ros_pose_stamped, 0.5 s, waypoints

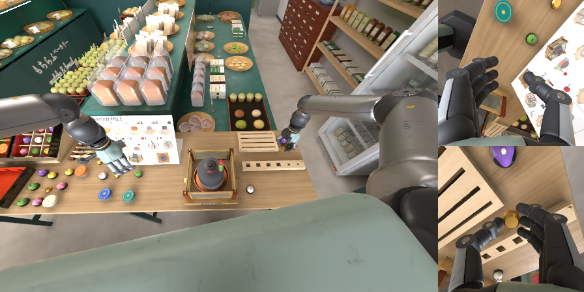R 519 -485 84, -2 -4 -100, -64 -77 4, 25, tips 0 -21 145, 23 17 146, 0 21 147, -23 17 146. L 481 327 238, -1 -1 -100, 94 34 -1, 41, tips 0 30 145, 23 -28 146, 0 -29 146, -23 -28 146. Base. Camera 124 -14 806, 54 -11 -83, -19 -98 0
right_pose: {position: {x: 0.5186, y: -0.4847, z: 0.0843}, orientation: {x: 0.941, y: -0.338, z: -0.005, w: 0.021}}
right_gripper: {position: 0.0247}
right_thumb: {thumb_x: 0.0000, thumb_y: -0.0211, thumb_z: 0.1447}
right_index: {index_x: 0.0230, index_y: 0.0169, index_z: 0.1462}
right_middle: {middle_x: 0.0000, middle_y: 0.0214, middle_z: 0.1468}
right_ring: {ring_x: -0.0230, ring_y: 0.0166, ring_z: 0.1462}
left_pose: {position: {x: 0.4806, y: 0.3275, z: 0.2379}, orientation: {x: -0.573, y: -0.819, z: 0.007, w: 0.003}}
left_gripper: {position: 0.0408}
left_thumb: {thumb_x: 0.0000, thumb_y: 0.0298, thumb_z: 0.1450}
left_index: {index_x: 0.0230, index_y: -0.0284, index_z: 0.1465}
left_middle: {middle_x: 0.0000, middle_y: -0.0287, middle_z: 0.1465}
left_ring: {ring_x: -0.0230, ring_y: -0.0283, ring_z: 0.1464}
base: {forward: 0.0000, left: 0.0000, turn_left: 0.000}

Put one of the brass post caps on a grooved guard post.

right_pose: {position: {x: 0.5197, y: -0.3705, z: 0.1275}, orientation: {x: 0.941, y: -0.338, z: -0.008, w: 0.020}}
right_gripper: {position: 0.0097}
right_thumb: {thumb_x: 0.0000, thumb_y: -0.0139, thumb_z: 0.1426}
right_index: {index_x: 0.0230, index_y: 0.0149, index_z: 0.1452}
right_middle: {middle_x: 0.0000, middle_y: 0.0134, middle_z: 0.1448}
right_ring: {ring_x: -0.0230, ring_y: 0.0149, ring_z: 0.1456}
left_pose: {position: {x: 0.5176, y: 0.4145, z: 0.1597}, orientation: {x: -0.573, y: -0.819, z: 0.004, w: 0.002}}
left_gripper: {position: 0.0409}
left_thumb: {thumb_x: 0.0000, thumb_y: 0.0300, thumb_z: 0.1449}
left_index: {index_x: 0.0230, index_y: -0.0286, index_z: 0.1464}
left_middle: {middle_x: 0.0000, middle_y: -0.0288, middle_z: 0.1464}
left_ring: {ring_x: -0.0230, ring_y: -0.0284, ring_z: 0.1463}
base: {forward: 0.0001, left: 0.0000, turn_left: 0.000}
